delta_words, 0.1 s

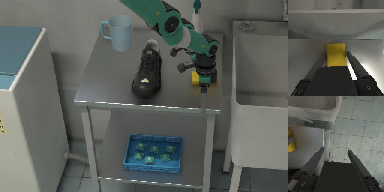R 175 1121 1319, 0 100 0, -13 0 -99, 80. L 211 1182 1554, 38 92 -1, -3 0 -100, 72. Base. Camera 1989, -2 64 77, 100 3 0

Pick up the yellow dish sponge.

R right 0 tipaway 0 L right 1 down 4 tipaway 0 close 32 B500500500
